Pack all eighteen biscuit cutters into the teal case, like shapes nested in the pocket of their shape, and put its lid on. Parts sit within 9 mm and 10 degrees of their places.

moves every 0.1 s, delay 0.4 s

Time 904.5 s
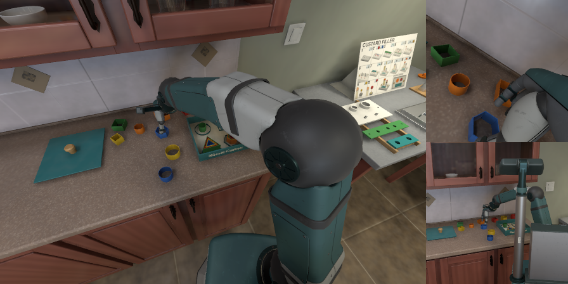C550 R449618373477597492466500594036t515512624i515581626m507544574e526540285 E506550

R501504500t500501500m500500499
Rm500500498
R500501500
Rm500500498
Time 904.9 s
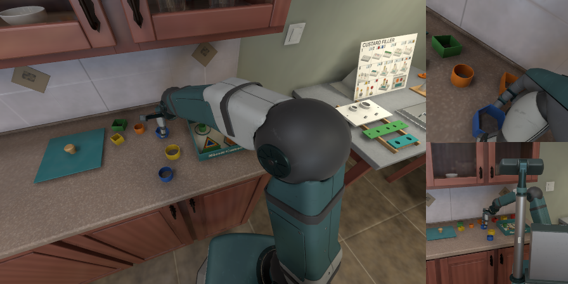C550 R449625373477597492466500594027t515517624i515575626m507544574e525541287 E506550

R500501500501497498500i500498499
R499500500502494496500
R498500500503491493500
R498500500504488492500
R498500499504487491500
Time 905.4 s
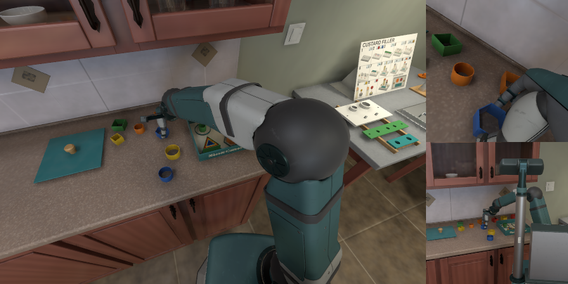C550 R449625373478597492465500594027t515516624i515574626m507544572e525541287 E506550

R498500499505486491500
R498500499506486492500
R499500499506486492500
R499499498506486492500
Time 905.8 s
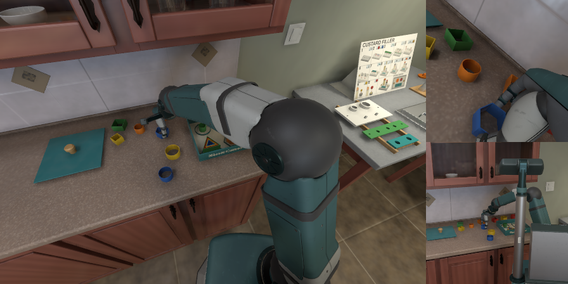C550 R449625373489599494452500588028t515516624i515574625m507544571e524542288 E506550

R498500498506486493500
R499500498507486494500
R499500499507487494500
R499500499507488494500
